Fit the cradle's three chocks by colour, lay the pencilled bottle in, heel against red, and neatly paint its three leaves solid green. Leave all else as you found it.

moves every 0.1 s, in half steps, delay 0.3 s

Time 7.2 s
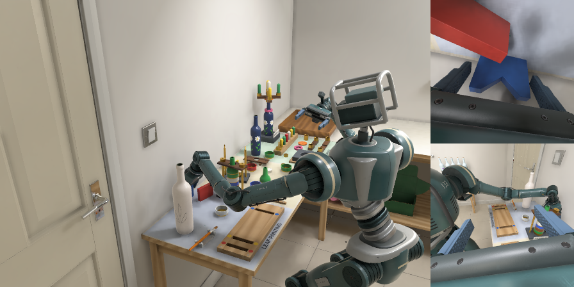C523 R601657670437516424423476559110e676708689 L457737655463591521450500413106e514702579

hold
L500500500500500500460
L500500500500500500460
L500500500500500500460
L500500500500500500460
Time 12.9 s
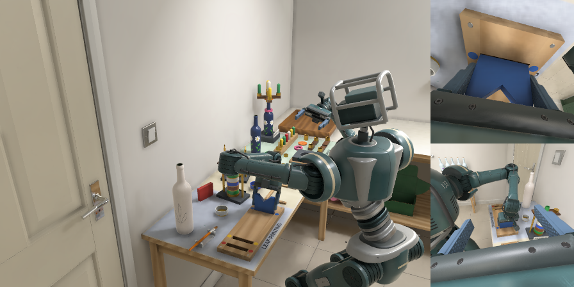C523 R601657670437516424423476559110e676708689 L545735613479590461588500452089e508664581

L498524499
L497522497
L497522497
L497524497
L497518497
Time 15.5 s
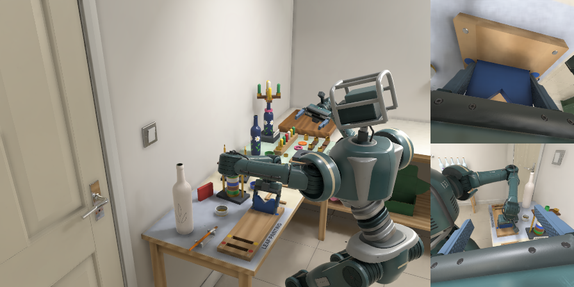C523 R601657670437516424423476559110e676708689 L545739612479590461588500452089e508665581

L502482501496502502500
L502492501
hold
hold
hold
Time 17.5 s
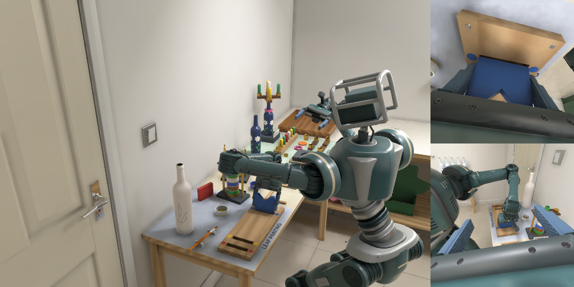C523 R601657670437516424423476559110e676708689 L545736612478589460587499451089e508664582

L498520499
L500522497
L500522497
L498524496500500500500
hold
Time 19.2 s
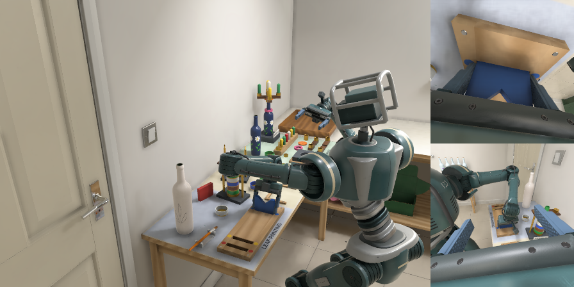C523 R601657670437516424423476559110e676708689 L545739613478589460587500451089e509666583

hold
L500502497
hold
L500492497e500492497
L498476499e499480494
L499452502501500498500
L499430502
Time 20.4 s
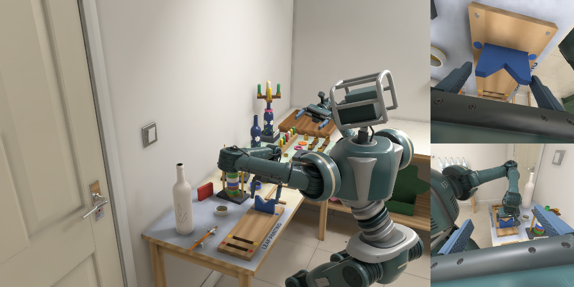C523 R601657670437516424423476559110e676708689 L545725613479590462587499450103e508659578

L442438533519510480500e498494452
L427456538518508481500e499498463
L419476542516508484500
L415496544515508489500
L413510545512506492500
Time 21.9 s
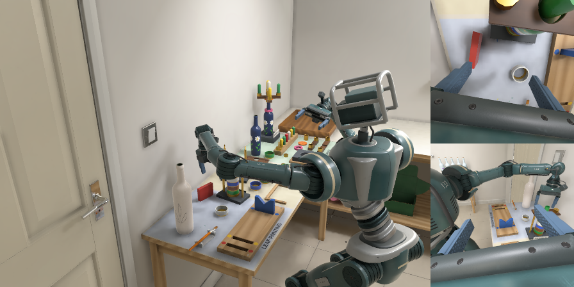C523 R601657670437516424423476559110e676708689 L488710644516599504572491431103e506662572

L490528525518506491500
L497512510
hold
hold
hold
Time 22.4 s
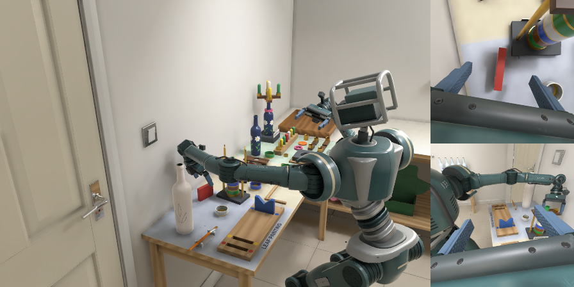C523 R601657670437516424423476559110e676708689 L479722655533591526564500423103e508672582

L500504500500496500460
L502508501500490500460
L505528504500488500460
L509548508500490500460e498512490
L511556512500494500460
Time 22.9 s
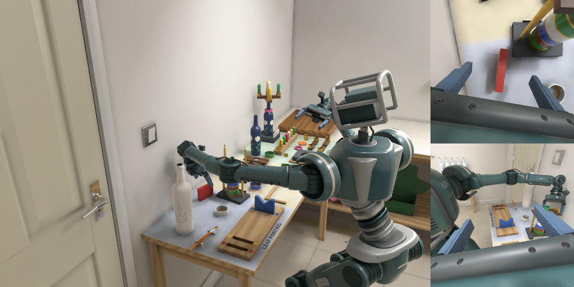C523 R601657670437516424423476559110e676708689 L479723656532591527565500424099e508672581

L511552512500498500462
L508540509
L505526507
L503512503
hold
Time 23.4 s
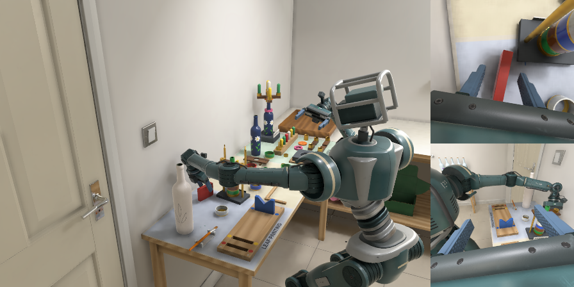C523 R601657670437516424423476559110e676708689 L482735658530591529570500428054e508676580

hold
L500500500
L500500500500500500466
hold
hold
hold
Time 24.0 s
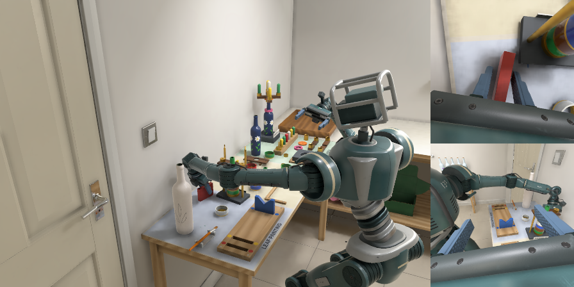C523 R601657670437516424423476559110e676708689 L482738658530591529570500428034e508678581

hold
hold
L500496500
L500478500500498500500
L501456496499494502500
L508434478495480503500
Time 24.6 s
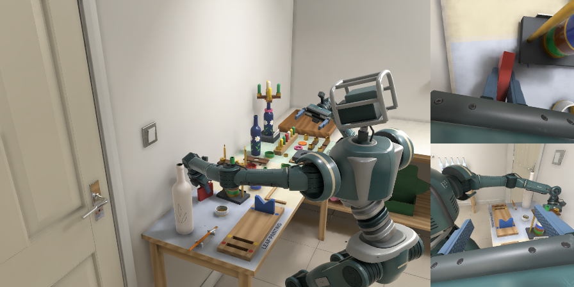C523 R601657670437516424423476559110e676708689 L482738658530591529570500428015e508678581

L515422460492464504500
L519416448490450502500
L521418443490444502500
L530418445492440501500
L539418449493436502500
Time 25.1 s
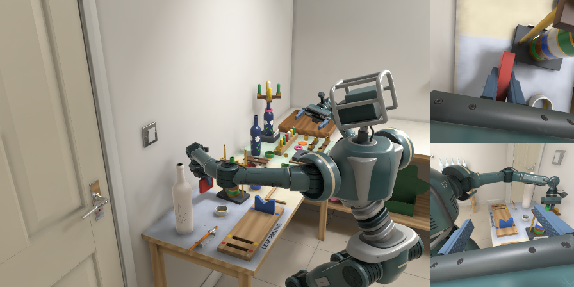C523 R601657670437516424423476559110e676708689 L484723652521593531583499444015e506671570

L552422460496432502500
L561426470500432503500
L569432482503432503500e507474482
L579436492504432501500
L584438499509434502500
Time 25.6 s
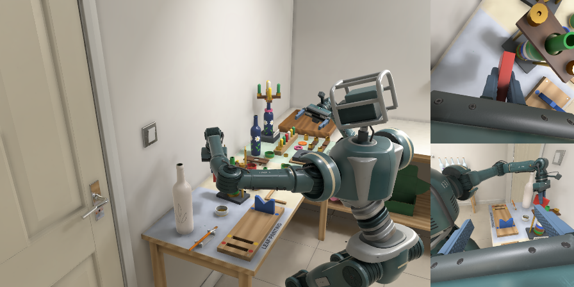C523 R601657670437516424423476559110e676708689 L495700639498595532600501503015e506664549

L578446500510438503500
L562456500510450500500
L546468501508466499500
L523484501506482499500
hold
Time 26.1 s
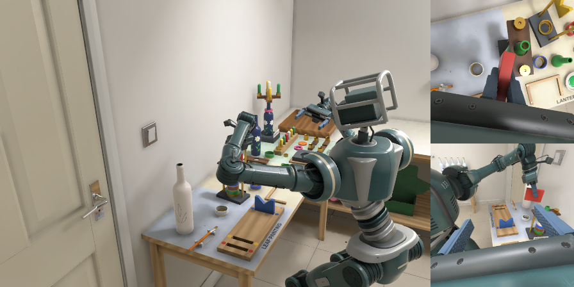C523 R601657670437516424423476559110e676708689 L516684637474591532580502559015e508656550

L500500500
L500500500498500499500
hold
B499500501
B499501506
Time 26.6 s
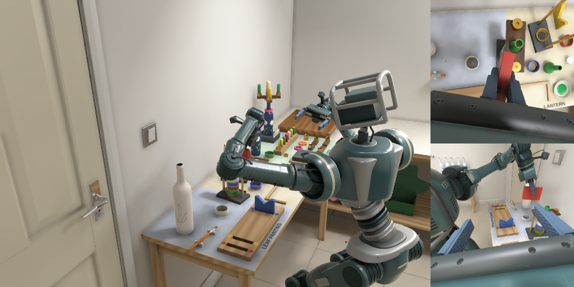C523 R601657670437516424423476559110e676708689 L520681637471590531573500568015e508653553

B499504517
B499508530
B498511541
B497514551
B496516559
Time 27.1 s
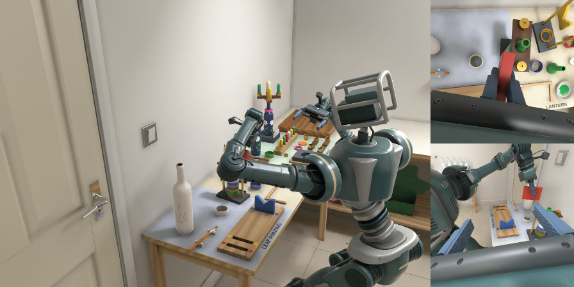C523 R597657668439516422421476557110e673708690 L517681632470591530570500571015e508652549

B495518566
B495519572
B495519575
B495519574
B495520573
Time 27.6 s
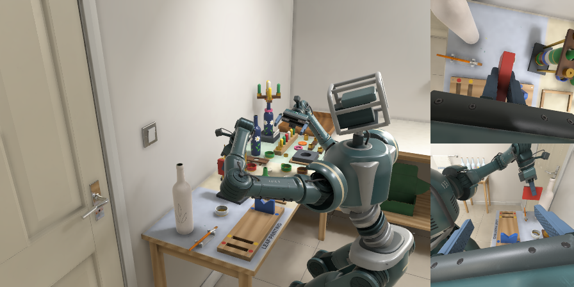C523 R572657650458516410410477538110e644708688 L503681597464591522553500585015e512653517

B495519570
B495517565
B496514557
B497512547
B498510538
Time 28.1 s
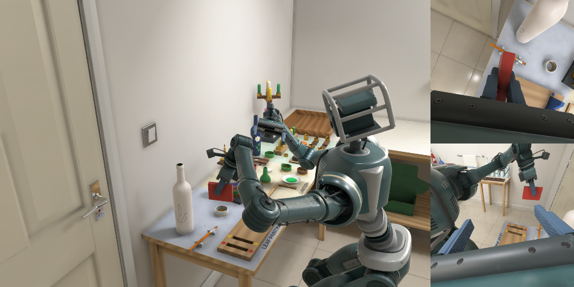C523 R548657619485516402403477511110e606708677 L496681550459591512527500596015e527653475

B499507527
B499504515
hold
hold
hold
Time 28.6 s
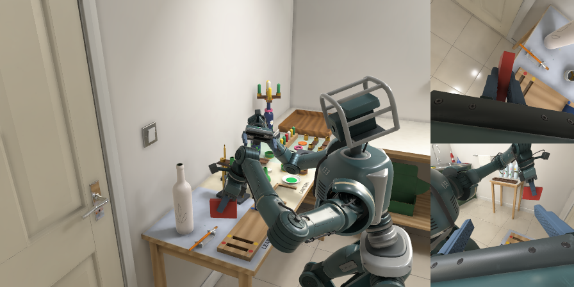C523 R540657601500516401403476496110e586708665 L498681525458591506512500599015e542653453

hold
hold
L504514511500504500500
L508532522500508500500
L513552534500512500500
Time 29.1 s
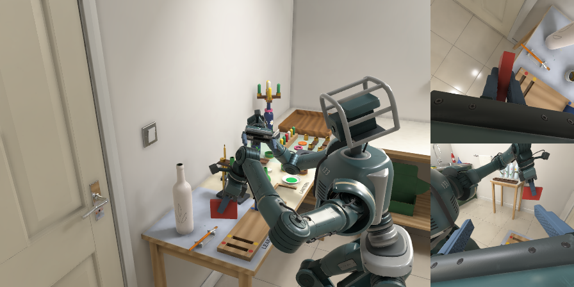C523 R540657601500516401403476496110e585708665 L499681525458591505512500599015e543653452

L519566547498516499500
L518574554498520499500
L519578555500522500500
L521580553500520500500e476514527
L521578553500520500500
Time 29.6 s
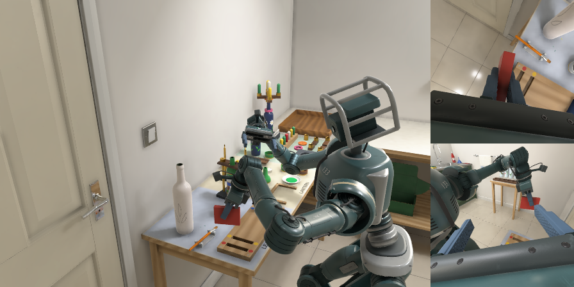C523 R540657601500516401403476496110e585708665 L502694533459591509523501597015e540655455

L521576553500520500500
L519576549500518500500
L515570541502516501500
L511562530502512501500
L507548516500506500500
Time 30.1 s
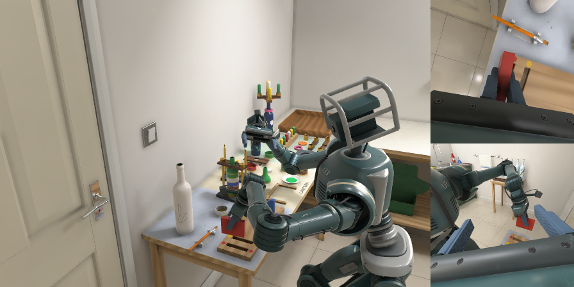C523 R540657601500516401403476496110e585708665 L508716548462591516541501591015e533660463

L502538507e493510512
L500520500
hold
hold
hold
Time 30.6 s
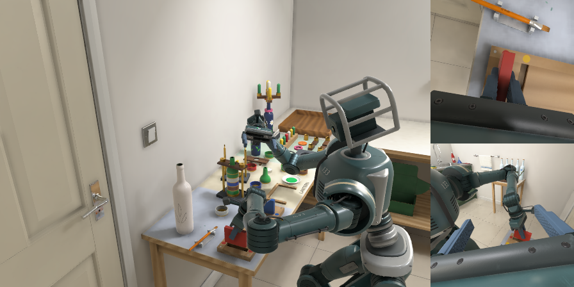C523 R539657601500516401403476496110e585708665 L510730554463591519548501588015e528666469

hold
hold
L499500502
L499498502
L499498502
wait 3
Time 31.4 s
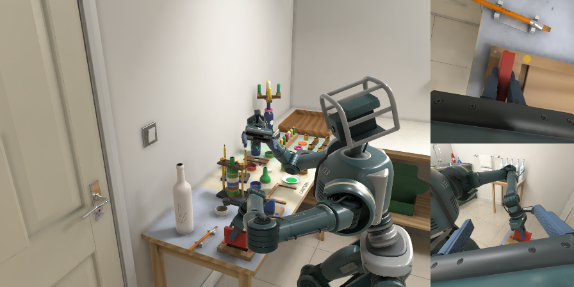C523 R539657601500516401403476496110e585708665 L510730554463591519548501588015e528666469

L504504501
L510508503
L509506502
L503502500
hold
hold
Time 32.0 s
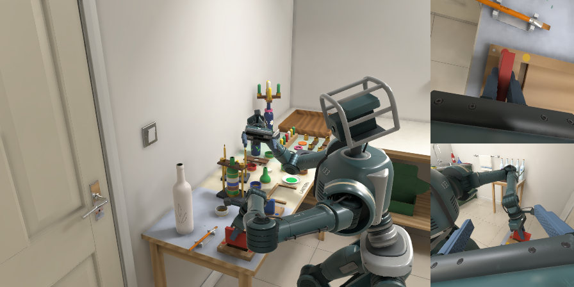C523 R540657601500516401403476496110e585708665 L511731554463591519548501588015e528666469

L500506500502502501500
L500512500
L501512498
L500508500
L500508500
L500508500
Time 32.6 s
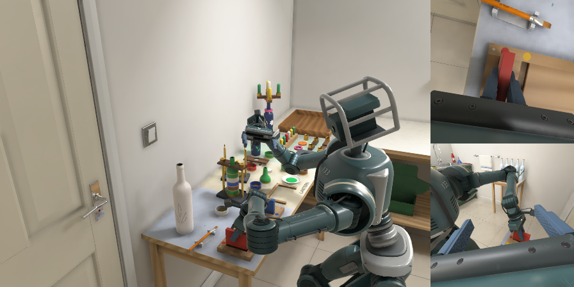C523 R540657601500516401403476496110e585708665 L511732554463591520549500587015e528668469

L500510500
L500514500
L500518500
L501522498
L501520498
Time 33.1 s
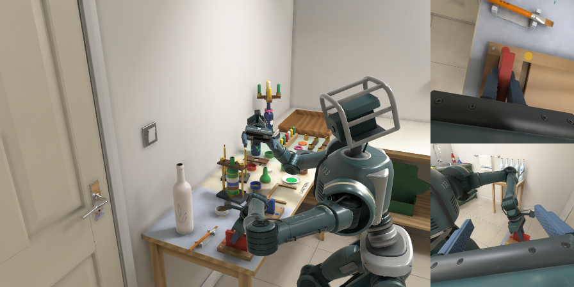C523 R540657601500516401403476496110e585708665 L511734554463590521549500587015e527669469

L501518498
hold
L501516498
L501510498
L501504498
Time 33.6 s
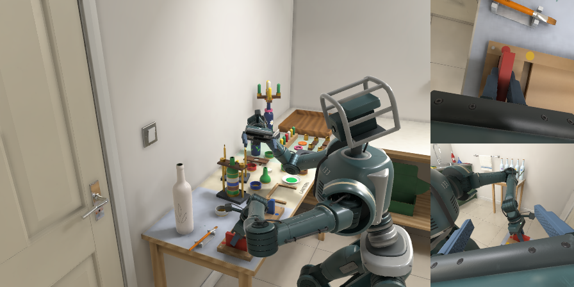C523 R540657601500516401403476496110e585708665 L511736554462590521549500587015e527670470

L501502498
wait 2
R498504519505504494460 L501502498498500499525
R496510543513510485460
R492516569520518475460
R489520589525524469460 L500496500
R489524602527526468461 L499480502
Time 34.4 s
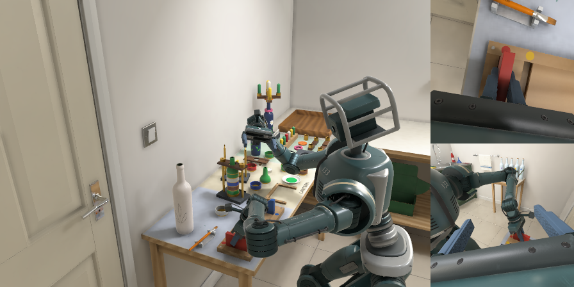C523 R539657603499517402402478497105e585707666 L511736554462590521549500587016e527670470

R489524605527530468500 L500458500
R489522605527532468500 L498436493e509464489
R489522605527534470500e541444539 L494420485e515458479
R489522605526536472500e543444536 L487414471e525464466
R489522605523538472500e541444529 L482414459e534472456
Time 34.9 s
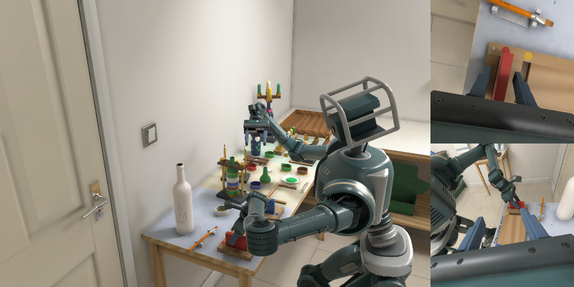C523 R536663627486541410402505518060e595696678 L511732554463591520549501587040e528668469

R489522605522540474500e533452522 L478414448e538478451
R489522608522542477500e529456516 L476416444e541482451
R489520608521544478500e521458512 L477418443
R489520608519546480500e516464508 L476418441
R490520606520546482500e506472505 L476420444
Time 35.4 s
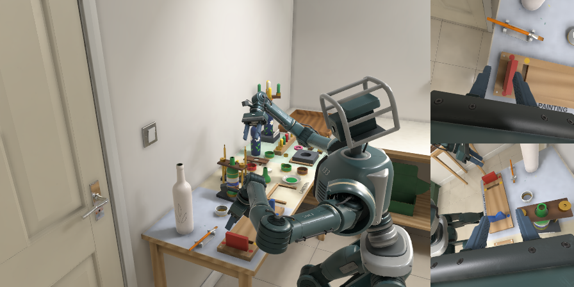C523 R533669657472565430418522553048e605681687 L507709545462591520549501587040e535659459

R489520608518546484500 L476424447
R489520608519548487500 L482440456
R488522606519550490500 L487458471500500500500
R484534601516548493500 L493478486
R482548594514548496500 L498494496
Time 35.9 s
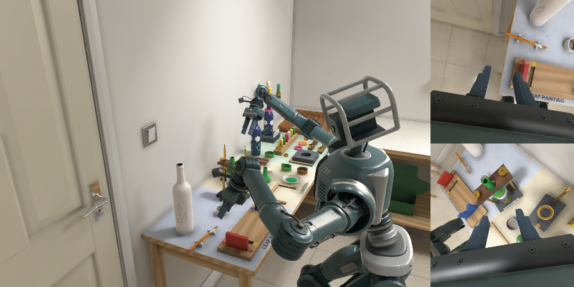C523 R530674687461582457454523586048e609673689 L501687530463591520549501587040e545656449

R478564583514546499500
R478576567514540499500
R475588552513536500500
R474596541510532503500
R475596534507528504500
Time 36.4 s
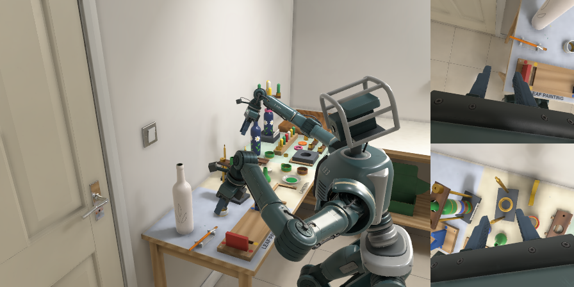C523 R526685714455588489499512599048e609672689 L499681525463591520549501587040e546656448

R477596531507526504500
R477592528509526505500
R477588528509524505500
R482570522506518505500
R490548515503512503500
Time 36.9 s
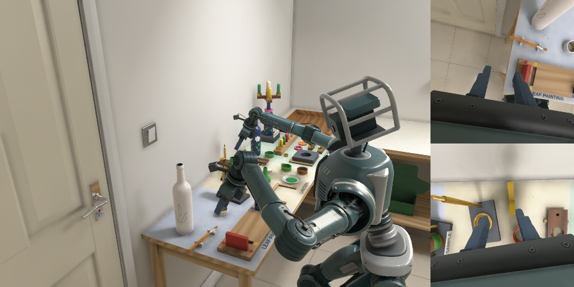C523 R520711726454588511529503596048e610681688 L499681525463591520549501587040e546656448

R495524506502508501500
R499506502
hold
hold
hold
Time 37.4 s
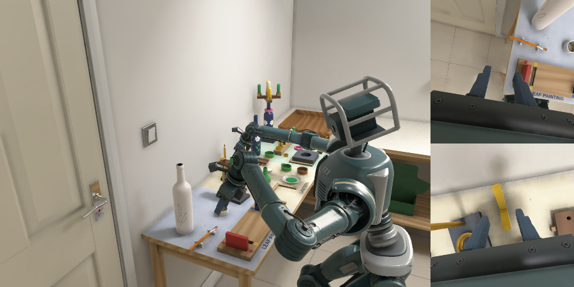C523 R516728732454586522544500590048e608688687 L499681526463591520549501587040e546656448

hold
R496504505500494500486
R491512508500488500500
R481532508500490500500
R475552508
R481550508
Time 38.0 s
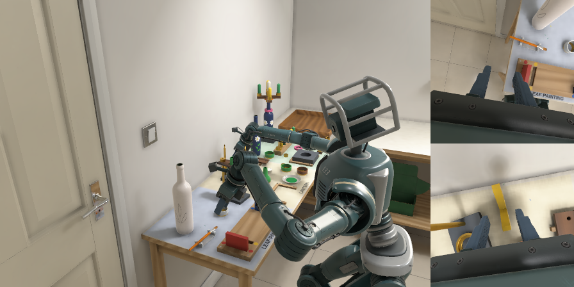C523 R516728732453586522542500591043e608688687 L499681525463591520549501587040e546656448

R488534505
R495516503
hold
hold
hold
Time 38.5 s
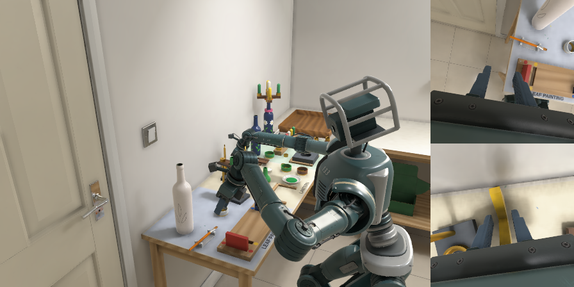C523 R511738734452586520538500592034e600690683 L499681526463591520549501587040e546656448

R500500500500500500466
hold
hold
hold
hold
hold
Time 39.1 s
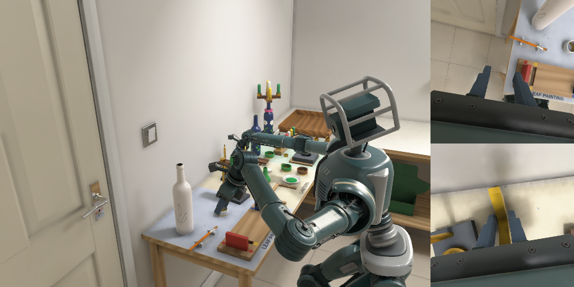C523 R511739734452586520538500592019e599691682 L499681526463591520549501587040e546656448

R500496500
R500478500
R500456497
R499430489
R497410479
R494398472
